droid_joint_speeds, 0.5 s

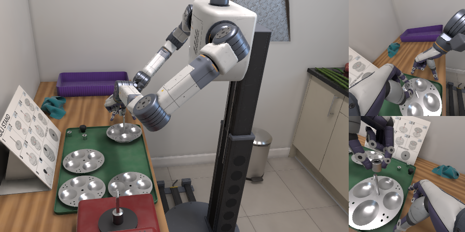R joints 3 60 -50 106 13 -23 72, 405 -251 57, 0 36 -93, 100 2 1, 71, tips 15 -12 123, 15 103 124, 6 43 74, -10 40 66, -21 39 59. L joints 52 14 -89 92 45 -42 43, 418 -150 146, -26 -24 -94, -68 73 0, 6, tips 15 -32 124, 15 -62 125, 6 -45 63, -10 -43 56, -22 -42 51. Torso joints 879. Base. Camera 466 1201 862, -20 -86 -48, -98 19 6

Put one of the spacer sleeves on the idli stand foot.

[0.00, 0.00, 0.00, 0.00, 0.00, 0.00, 0.00, 0.27, 0.000, 0.000, 0.000, 0.000, 0.000, 0.000, 0.000, 0.000, 0.000, 0.000, 0.000, 0.000, 0.000, 0.000, 0.000, -0.07, -0.01, 0.03, 0.08, -0.18, -0.10, 0.19, 1.00, 0.000, 0.000, 0.000, 0.000, 0.000, 0.000, 0.000, 0.000, 0.000, 0.000, 0.000, 0.000, 0.000, 0.000, 0.000, 0.000, 0.000, 0.000, 0.000]
